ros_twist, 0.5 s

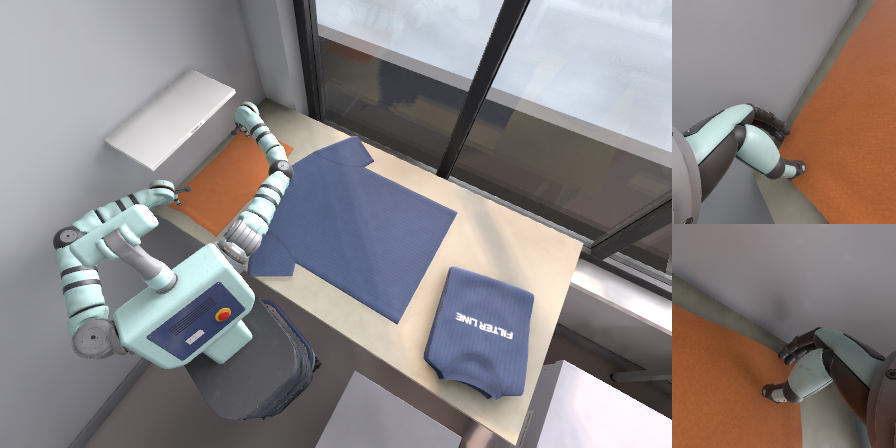R 659 -553 19, 0 0 -100, 100 -8 0, 42, tips 13 12 104, 18 66 106, 4 67 105. L 557 -152 20, 0 0 -100, -100 5 0, 42, tips 13 -12 104, 18 -66 106, 4 -67 105. Base. Camera -419 -191 1151, 36 -28 -89, -66 -75 -3

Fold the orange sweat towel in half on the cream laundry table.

right_twist: {linear: {x: 0.000, y: 0.000, z: -0.012}, angular: {x: 0.00, y: 0.00, z: 0.00}}
right_gripper: {position: 0.042}
right_thumb: {thumb_x: 0.000, thumb_y: 0.000, thumb_z: 0.000}
right_index: {index_x: 0.000, index_y: 0.000, index_z: 0.000}
right_middle: {middle_x: 0.000, middle_y: 0.000, middle_z: 0.000}
left_twist: {linear: {x: 0.001, y: -0.001, z: -0.005}, angular: {x: 0.00, y: 0.00, z: 0.00}}
left_gripper: {position: 0.042}
left_thumb: {thumb_x: 0.000, thumb_y: 0.000, thumb_z: 0.000}
left_index: {index_x: 0.000, index_y: 0.000, index_z: 0.000}
left_middle: {middle_x: 0.000, middle_y: 0.000, middle_z: 0.000}
cmd_vel: {linear: {x: 0.000, y: 0.000}, angular: {z: 0.000}}
